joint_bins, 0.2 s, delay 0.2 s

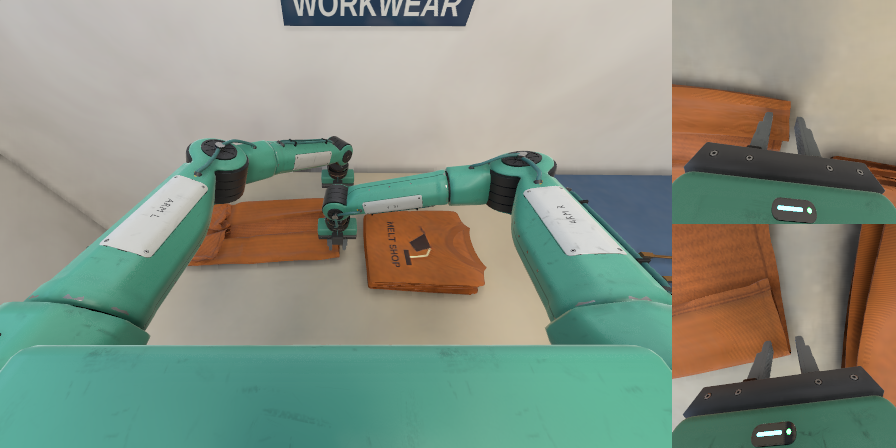R joints 80 17 -107 97 -102 72 -97, 515 -5 37, -1 0 -100, 0 -100 0, 34. L joints 83 -1 -113 45 101 -68 45, 728 -7 40, 0 0 -100, 0 -100 0, 33. Torso joints 682. Base. Head 0 53. Camera 132 0 664, 60 0 -80, 0 -100 0

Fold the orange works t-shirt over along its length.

127 128 128 128 128 128 128 78 127 127 128 126 128 128 127 77 128 128 128 128 128 128
